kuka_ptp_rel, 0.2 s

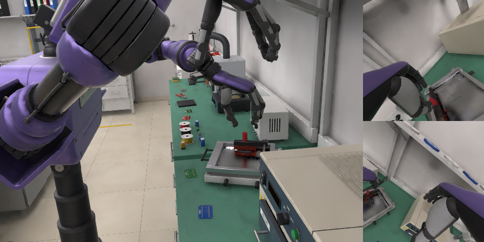R joints 131 40 -80 110 -87 99 -110, 630 -209 1394, 0 0 -100, 100 0 0, 168, tips 26 -19 216, 37 182 218, 7 183 219, -22 184 213, -49 181 180. L joints 103 49 -95 123 55 -64 65, 752 189 1045, 16 -5 -99, -94 31 -17, 56, tips 26 -41 218, 37 -123 219, 7 -123 220, -22 -124 213, -48 -127 191. Torso joints 434. Camera 441 -1163 1538, 2 94 -33, 100 -5 -7

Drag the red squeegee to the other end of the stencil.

L: PTP_REL {A1 -0.37, A2 0.29, A3 -0.08, A4 0.25, A5 -0.71, A6 0.50, A7 -0.22}
L: GRIP(56.4)
